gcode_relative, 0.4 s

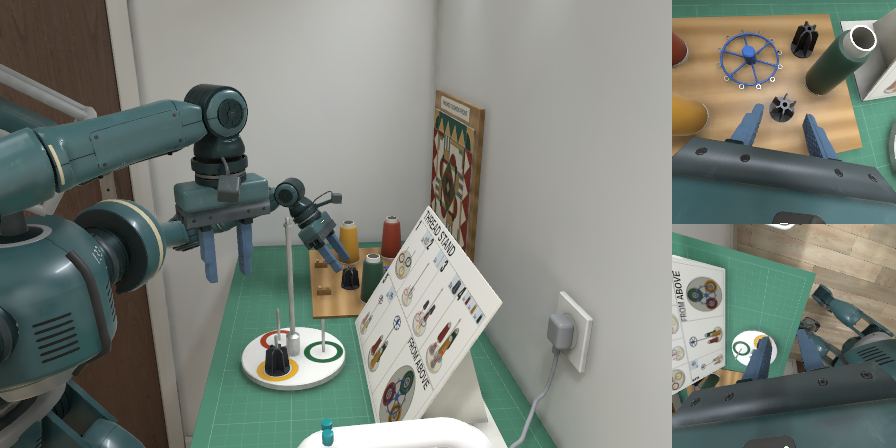R 403 -34 305, 0 0 -100, -71 -71 0, 36. L 414 545 71, 60 -1 -80, -4 -100 -1, 56. Base. Camera 711 -650 605, -23 91 -33, 97 24 -1

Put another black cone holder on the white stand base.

T2 G91 G1 X22.3 Y-0.7 Z-29.3 A0.1 B-1.1 C0.1 S34.0
